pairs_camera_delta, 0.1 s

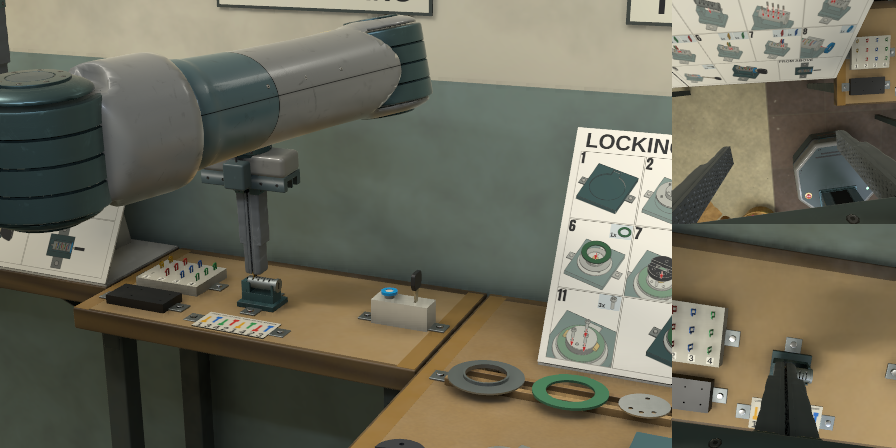R -111 57 1565, 4 94 35, 90 12 -41, 1. L -519 -192 1544, 2 95 31, 94 9 -34, 128. Camera 590, -2 -95 -31

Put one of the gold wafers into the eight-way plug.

R: position x=+1 y=+1 z=+0 rotation rx=-0.1 ry=+0.0 rz=+0.0 grip=+12 | L: position x=+0 y=+0 z=+0 rotation rx=+0.0 ry=-0.1 rz=-0.1
